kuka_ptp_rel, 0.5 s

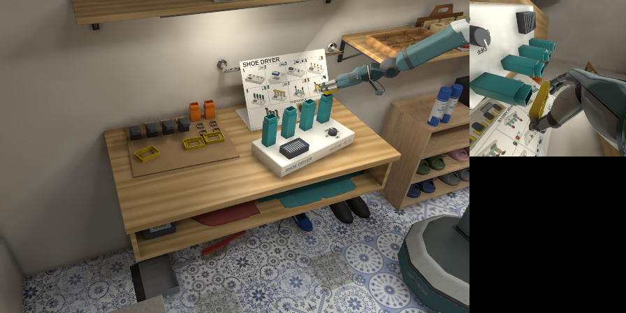R joints 37 42 87 -16 -64, 648 -478 1026, 17 -81 -56, 98 15 8, 75, tips 15 1 124, 24 93 125, 6 89 125. Torso joints 628. Base. Camera 1526 668 1751, -30 -73 -62, -93 37 1

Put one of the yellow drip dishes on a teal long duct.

PTP_REL {A1 -0.16, A2 1.97, A3 -1.38, A4 0.53, A5 0.87}
GRIP(57.6)
SET_thumb({thumb_x 0.5, thumb_y 2.9, thumb_z -0.7})
SET_index({index_x 0.0, index_y -0.8, index_z -0.3})
SET_middle({middle_x 0.0, middle_y -2.5, middle_z 0.0})
